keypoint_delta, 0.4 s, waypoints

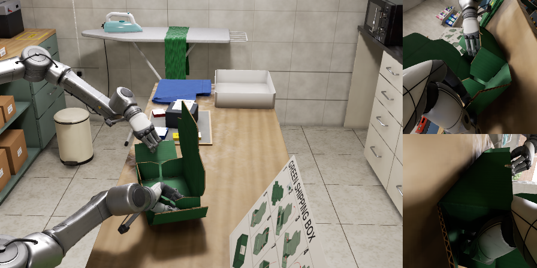R -56 770 1059, 78 60 19, -23 0 97, 0, tips 17 44 134, 23 58 136, 6 56 134, -11 54 130. L -157 739 1355, 50 86 -13, -33 32 89, 0, tips 17 -32 120, 21 -49 118, 7 -47 76, -11 -43 68. Base. Camera 792, 0 44 90, 100 -1 0

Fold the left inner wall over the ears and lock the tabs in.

R500511500503497496501497505t504534483i497478489m500491496r499499499 L511465467488506531488512529t502477493i504518489m500500495r500499495 B500500500
